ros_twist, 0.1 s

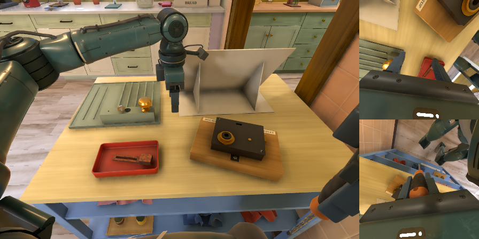R 255 -121 265, -1 -1 -100, -83 55 0, 33. L 510 189 158, 1 0 -100, -89 -45 -1, 69. Base. Head 19 42. Camera 108 28 469, 70 25 -67, 33 -94 0

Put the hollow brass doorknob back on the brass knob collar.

right_twist: {linear: {x: 0.000, y: 0.000, z: 0.000}, angular: {x: 0.00, y: 0.00, z: 0.00}}
right_gripper: {position: 0.000}
left_twist: {linear: {x: 0.053, y: 0.225, z: -0.008}, angular: {x: -0.01, y: 0.00, z: 0.53}}
left_gripper: {position: 0.069}
cmd_vel: {linear: {x: 0.000, y: 0.000}, angular: {z: 0.00}}
head: {pan: 0.00, tilt: 0.00}
